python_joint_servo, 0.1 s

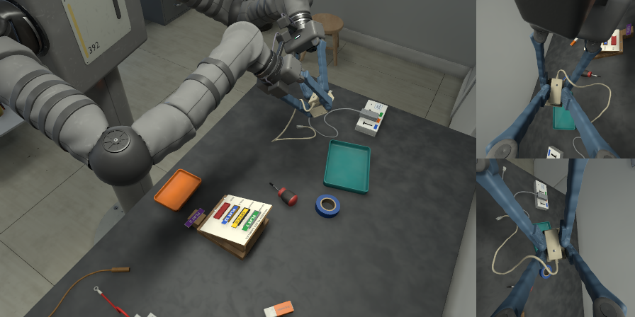R joints 80 17 -82 102 -164 84 147, 627 91 226, 66 34 -67, 71 0 71, 38. L joints 38 38 -25 112 -134 78 91, 610 123 242, 53 -67 -52, -71 -1 -71, 23. Camera 712 -576 792, -26 59 -77, 91 41 1
right.servo_j([1.402, 0.298, -1.440, 1.780, -2.859, 1.464, 2.557])
right.gripper.move(0.038)
left.servo_j([0.660, 0.659, -0.430, 1.952, -2.336, 1.368, 1.590])
left.gripper.move(0.023)

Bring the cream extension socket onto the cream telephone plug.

right.servo_j([1.405, 0.300, -1.435, 1.789, -2.851, 1.465, 2.556])
right.gripper.move(0.029)
left.servo_j([0.660, 0.666, -0.429, 1.974, -2.349, 1.376, 1.610])
left.gripper.move(0.000)
